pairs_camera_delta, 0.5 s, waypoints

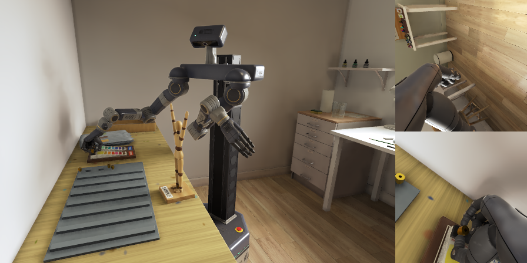R -584 119 1331, -1 96 28, -97 6 -25, 7, tips 17 31 106, 18 63 108, 6 44 66, -10 41 58, -22 40 53. L 200 67 1052, 69 55 47, -14 -54 83, 96, tips 15 12 123, 21 -106 124, 4 -106 125, -13 -107 122, -28 -104 102. Base. Camera 533, 1 -96 -27

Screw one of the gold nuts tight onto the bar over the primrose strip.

R: position x=-2 y=+0 z=+1 rotation rx=+0.3 ry=-50.4 rz=-14.8 grip=-7 thumb thumb_x=+2 thumb_y=+10 thumb_z=-4 index index_x=+2 index_y=-10 index_z=-4 middle middle_x=+0 middle_y=+0 middle_z=+7 ring ring_x=+0 ring_y=-1 ring_z=+6 little little_x=+1 little_y=-1 little_z=+5 | L: position x=+0 y=+0 z=+0 rotation rx=+0.1 ry=+0.0 rz=+0.0 | base forward=+0 left=+0 turn_left=+0.0
